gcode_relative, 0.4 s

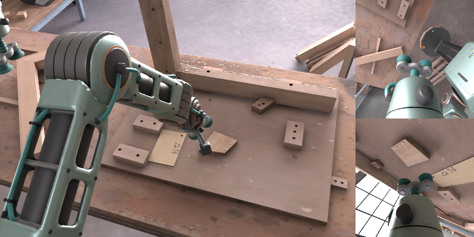R 690 -282 78, 57 -3 -82, -67 56 -49, 40. L 460 26 397, -1 -7 -100, -98 -20 2, 40. Camera 39 -494 781, 66 28 -70, 34 -94 -6

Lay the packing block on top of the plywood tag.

T1 G91 G1 X8.5 Y-26.7 Z-10.4 A2.9 B14.3 C-7.5 S40.0
